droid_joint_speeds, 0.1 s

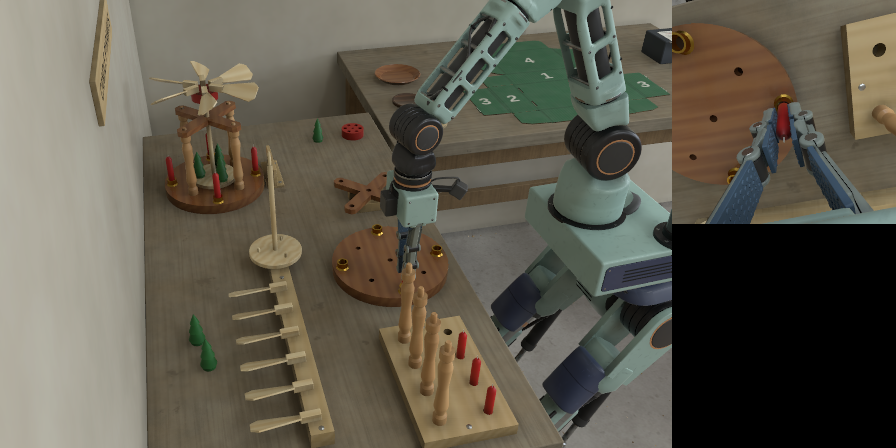R joints 6 16 14 120 -6 44 12, 425 46 82, 0 0 -100, 0 100 0, 13. Torso joints 296. Base. Camera 823 1000 900, -22 -79 -58, -96 27 -1

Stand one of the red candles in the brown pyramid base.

[-0.01, 0.04, -0.01, 0.03, -0.02, -0.07, 0.02, 1.00, 0.000, 0.000, 0.000, 0.00]
